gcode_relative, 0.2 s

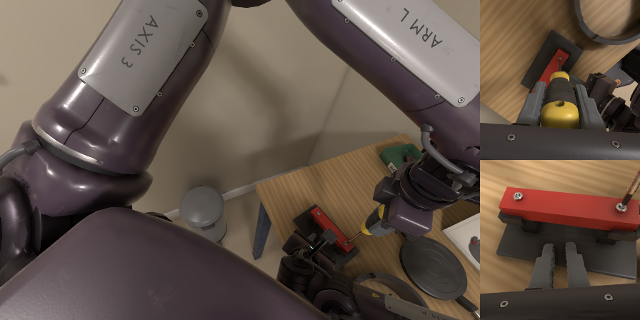R 385 -12 884, 73 -7 -68, -10 -100 0, 13. L 404 -76 1085, 1 0 -100, -99 -13 -1, 32. Base. Camera 112 43 1507, 47 36 -81, 60 -80 0

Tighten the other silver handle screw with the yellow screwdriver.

T2 G91 G1 X1.2 Y0.1 Z-0.5 A-0.3 B0.2 C23.7 S0.2
